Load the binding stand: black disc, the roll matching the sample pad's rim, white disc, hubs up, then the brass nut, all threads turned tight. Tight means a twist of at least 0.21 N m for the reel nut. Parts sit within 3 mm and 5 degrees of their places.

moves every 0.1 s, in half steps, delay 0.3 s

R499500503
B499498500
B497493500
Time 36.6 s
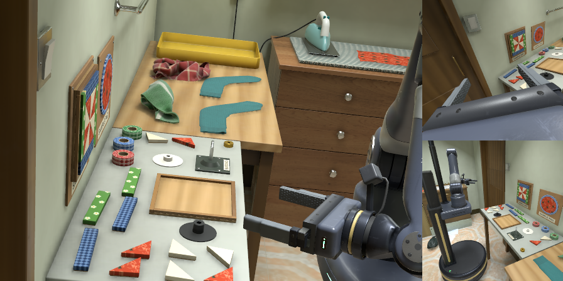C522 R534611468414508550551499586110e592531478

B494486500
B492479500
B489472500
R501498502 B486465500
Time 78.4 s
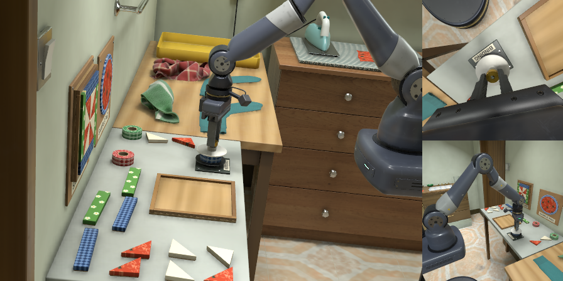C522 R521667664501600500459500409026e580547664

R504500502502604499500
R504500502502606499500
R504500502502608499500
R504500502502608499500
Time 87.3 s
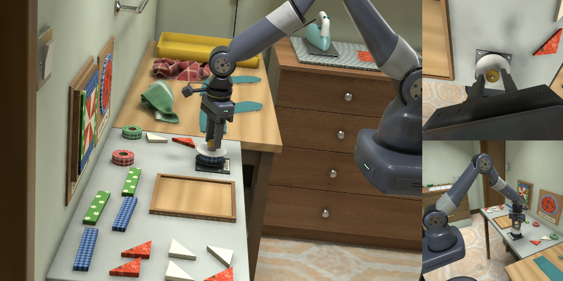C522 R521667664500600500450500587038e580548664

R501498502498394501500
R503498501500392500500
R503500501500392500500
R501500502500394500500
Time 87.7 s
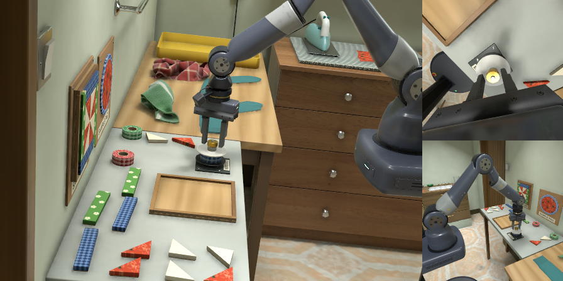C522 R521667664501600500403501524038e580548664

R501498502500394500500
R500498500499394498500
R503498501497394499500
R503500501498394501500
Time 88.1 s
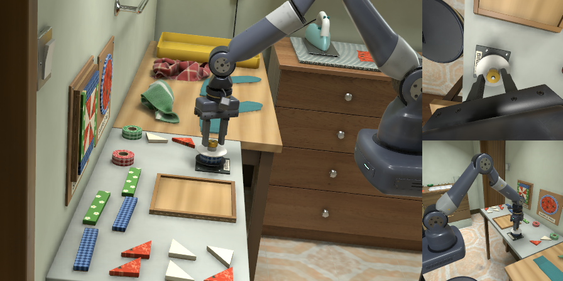C522 R521667664501600500416501446038e580548664

R501498502500394500500
R500498500500394500500
R502498499500392500500
R503498501500394500500
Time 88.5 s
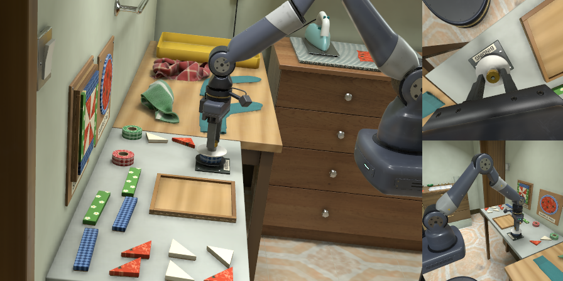C522 R521667664501600500481500402038e580548664

R501498502498394501500
R501500502498394501500
R503500501500394500500
R502498499500392500500
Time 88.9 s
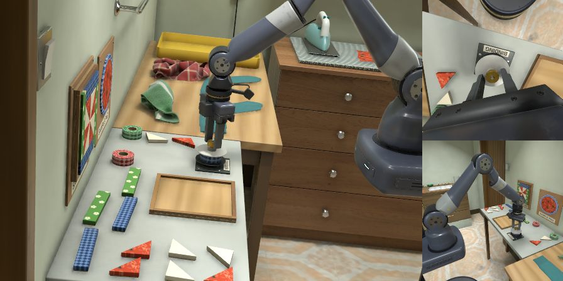C522 R521667664501600500550500413038e580548663

R502498499500394500500
R503498501500408500500
R503498501500448500500
R501498502
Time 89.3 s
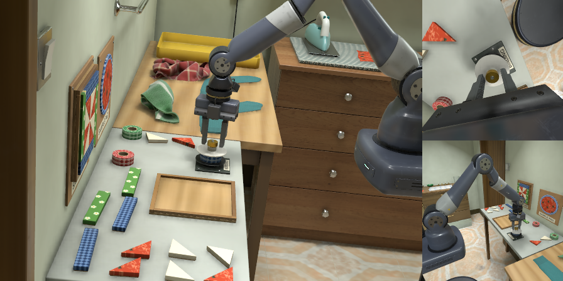C522 R521667664501600500597500477038e580548664

hold
R501500502500500500500
hold
hold
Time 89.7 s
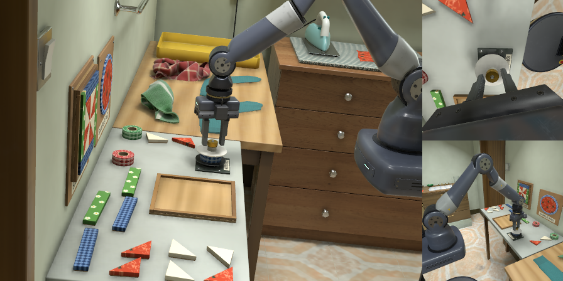C522 R521667664501600500596499529038e580548663

R503498501500500500462
hold
hold
R503498501
R503498501500514500500
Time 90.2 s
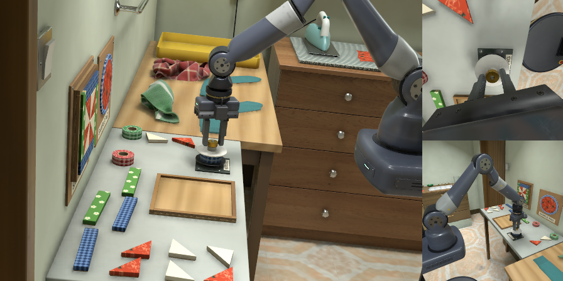C522 R521667664501600500596499530034e580548663

R503498501500554500500
R503498501500590500500
R503498501500604500500
R503498501500606500500
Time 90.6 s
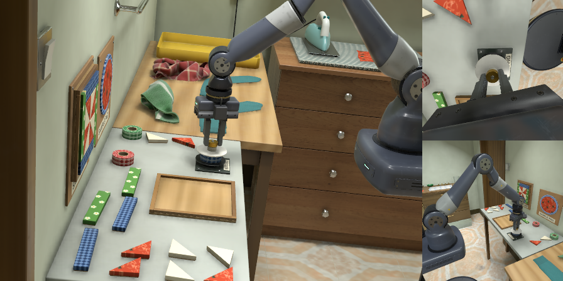C522 R521667664501600500598499520027e580548663

R503498501500606500500
R503498501500606500500
R503498501502606499500
R504498502502608499500
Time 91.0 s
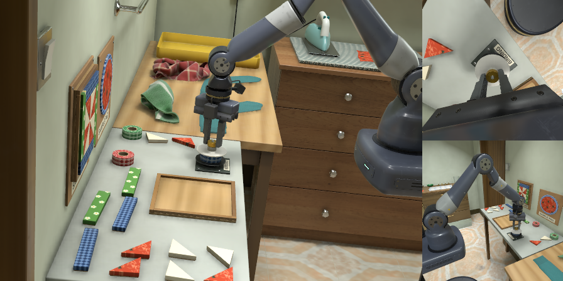C522 R521667664501600500584499445027e580548664

R504498502503608501500
R504498502503608501500
R503498501500606500500
R503498501500606500500
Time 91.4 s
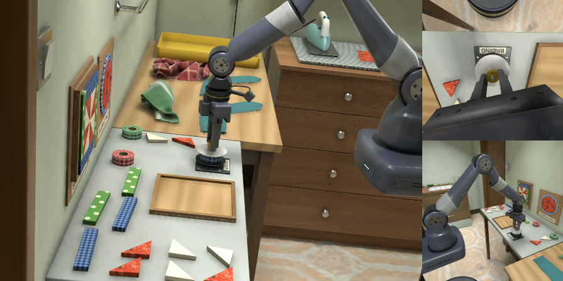C522 R521667664501600500518500402027e580548664

R503498501502606499500
R503498501502606499500
R503498501502606499500
R503498501502608499500
